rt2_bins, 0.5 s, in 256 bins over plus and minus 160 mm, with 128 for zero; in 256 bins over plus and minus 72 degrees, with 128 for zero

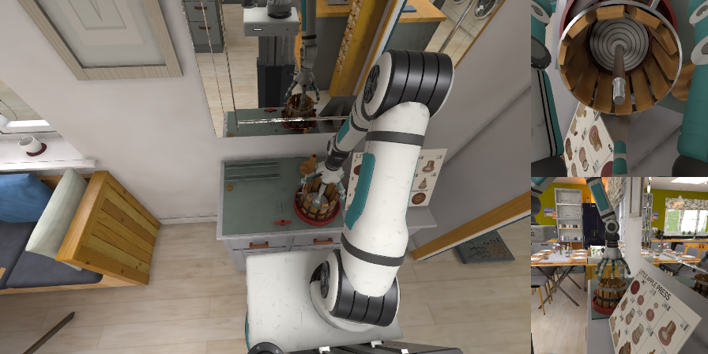R 491 -116 193, 1 0 -100, 86 -52 1, 158, tips 0 -96 144, 92 -30 143, 57 78 143, -56 78 143, -91 -30 143. Base. Camera 13 180 1017, 55 -5 -83, -9 -100 0

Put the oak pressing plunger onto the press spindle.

0 135 128 153 128 128 128 9 128 139 130 117 131 130 122 120 131 133 121 131 137 132 131 128 128 128
